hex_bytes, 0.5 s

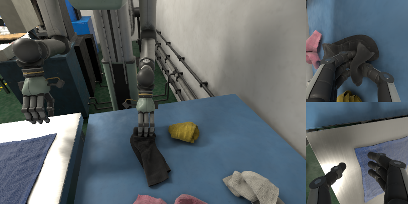R -410 396 429, 4 93 -37, 9 -37 -92, 50, tips 0 -35 145, 23 32 146, 0 33 147, -23 33 146. L -43 512 440, -3 78 -63, -16 62 77, 6, tips 0 9 142, 23 -10 145, 0 -15 147, -23 -9 145. Base. Camera 1378, -1 62 78, 100 2 0

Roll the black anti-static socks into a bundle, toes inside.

8008008008008008009A88008008008008008008008008008008008008018C96EC6707AB803FFF800800800800800800800800800800800800800800800
